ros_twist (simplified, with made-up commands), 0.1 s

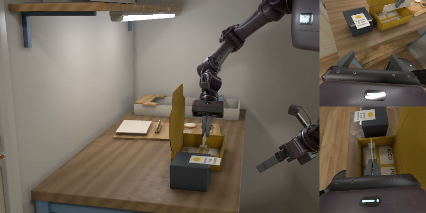R 470 -124 92, 39 54 -74, 81 -58 0, 2. L 445 206 98, 32 -68 -65, -91 -41 -2, 110. Base. Camera 1147 1045 509, -38 -89 -23, -92 40 0

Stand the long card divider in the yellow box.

right_twist: {linear: {x: 0.029, y: 0.045, z: -0.010}, angular: {x: 0.00, y: 0.00, z: 0.00}}
right_gripper: {position: 0.000}
left_twist: {linear: {x: 0.000, y: 0.000, z: 0.000}, angular: {x: 0.00, y: 0.00, z: 0.00}}
left_gripper: {position: 0.110}
cmd_vel: {linear: {x: 0.000, y: 0.000}, angular: {z: 0.00}}
